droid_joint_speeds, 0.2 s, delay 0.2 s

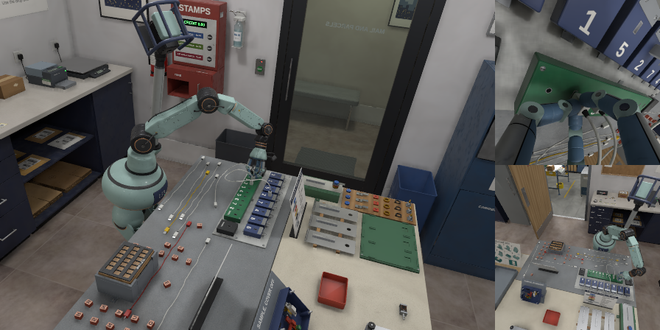R joints -29 44 75 -32 74 134, 514 171 941, 0 -51 -86, 1 -86 51, 4, tips 0 -4 142, 13 4 145, -12 4 145. Torso joints 274. Base. Camera 885 -1425 2023, -21 82 -53, 95 30 8

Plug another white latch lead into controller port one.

[0.00, 0.01, -0.01, 0.00, 0.00, 0.00, 0.92, 0.000, 0.000, 0.000, 0.000, 0.000, 0.000, 0.000, 0.000, 0.000, 0.000, 0.000, 0.000, 0.00]
